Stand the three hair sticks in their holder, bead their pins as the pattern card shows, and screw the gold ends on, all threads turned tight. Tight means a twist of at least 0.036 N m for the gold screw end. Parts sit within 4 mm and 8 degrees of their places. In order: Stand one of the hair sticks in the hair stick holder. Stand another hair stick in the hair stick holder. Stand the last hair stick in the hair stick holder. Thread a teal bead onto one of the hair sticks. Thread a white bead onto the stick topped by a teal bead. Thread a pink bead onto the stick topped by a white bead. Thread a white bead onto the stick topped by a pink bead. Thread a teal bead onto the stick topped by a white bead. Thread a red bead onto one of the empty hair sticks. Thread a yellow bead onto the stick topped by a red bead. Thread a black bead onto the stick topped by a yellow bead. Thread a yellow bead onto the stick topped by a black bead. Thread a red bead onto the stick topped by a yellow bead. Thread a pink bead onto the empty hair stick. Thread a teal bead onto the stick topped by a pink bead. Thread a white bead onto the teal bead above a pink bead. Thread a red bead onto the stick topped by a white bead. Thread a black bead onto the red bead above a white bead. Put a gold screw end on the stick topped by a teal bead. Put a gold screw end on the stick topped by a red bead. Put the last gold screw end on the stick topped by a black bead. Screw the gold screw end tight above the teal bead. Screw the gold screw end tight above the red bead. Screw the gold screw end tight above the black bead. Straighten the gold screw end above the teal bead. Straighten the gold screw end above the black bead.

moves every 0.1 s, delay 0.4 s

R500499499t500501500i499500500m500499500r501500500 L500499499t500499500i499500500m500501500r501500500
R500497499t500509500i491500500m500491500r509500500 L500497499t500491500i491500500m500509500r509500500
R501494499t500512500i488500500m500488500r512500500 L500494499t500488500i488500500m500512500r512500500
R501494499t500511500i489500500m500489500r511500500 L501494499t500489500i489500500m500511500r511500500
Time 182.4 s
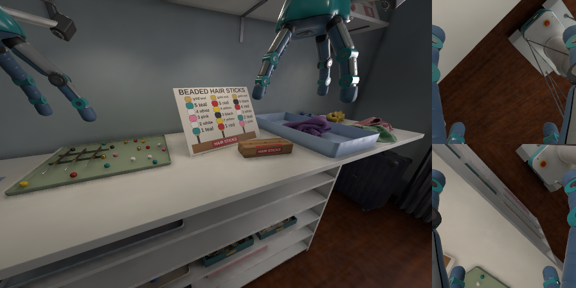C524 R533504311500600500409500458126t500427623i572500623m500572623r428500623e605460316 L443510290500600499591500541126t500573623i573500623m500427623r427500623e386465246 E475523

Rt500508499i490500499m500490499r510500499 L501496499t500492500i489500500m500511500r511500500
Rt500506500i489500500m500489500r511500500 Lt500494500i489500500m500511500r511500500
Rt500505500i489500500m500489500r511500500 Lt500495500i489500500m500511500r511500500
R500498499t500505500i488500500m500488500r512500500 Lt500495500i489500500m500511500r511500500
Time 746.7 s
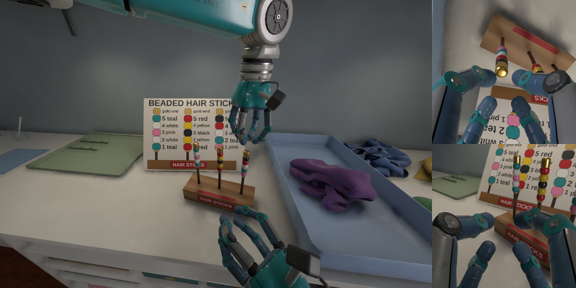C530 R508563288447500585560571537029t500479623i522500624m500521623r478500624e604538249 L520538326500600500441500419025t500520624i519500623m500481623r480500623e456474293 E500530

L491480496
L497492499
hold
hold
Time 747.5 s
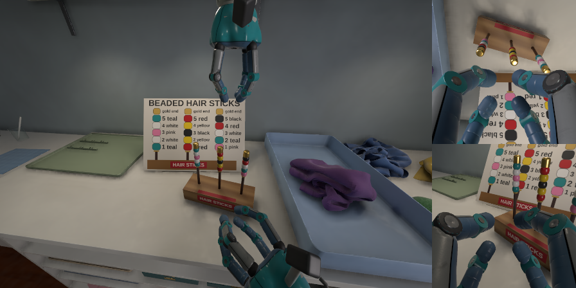C530 R508563288447500585560571537029t500479623i522500624m500521623r478500624e604537249 L510515323500600500428500430025t500520624i519500623m500481623r480500623e442461296 E500530

hold
hold
hold
hold
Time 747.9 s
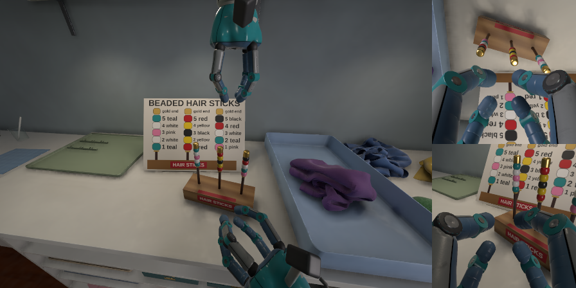C530 R508563288447500585560571537029t500479623i522500624m500521623r478500624e604538249 L510515323500600500428500430025t500520624i519500623m500481623r480500623e442461296 E500530

hold
hold
hold
hold
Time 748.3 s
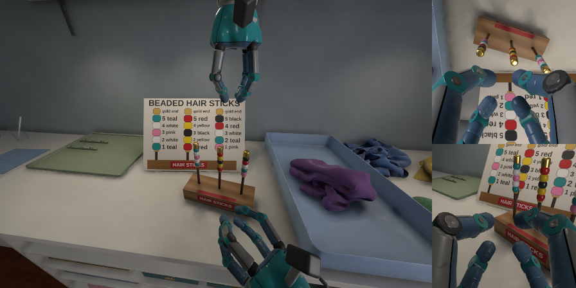C530 R508563288447500585560571537029t500479623i522500624m500521623r478500624e604538249 L510515323500600500428500430025t500520624i519500623m500481623r480500623e442461296 E500530

done
